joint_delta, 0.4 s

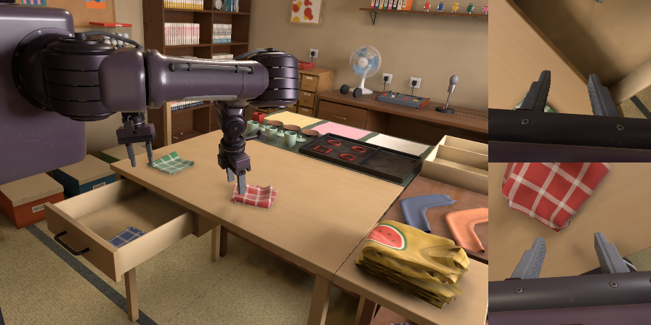R joints 90 34 -108 90 -63 -10 -10, 558 -146 858, 22 3 -97, -41 -90 -13, 59. L joints 73 49 -85 102 -75 -10 0, 469 176 857, 6 -15 -99, -64 75 -15, 46. Torso joints 729. Base. Camera -202 -709 1332, 75 53 -39, 60 -80 6

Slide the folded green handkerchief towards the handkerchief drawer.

R510482473450536534332500 L560451438388513528329500 B500500500
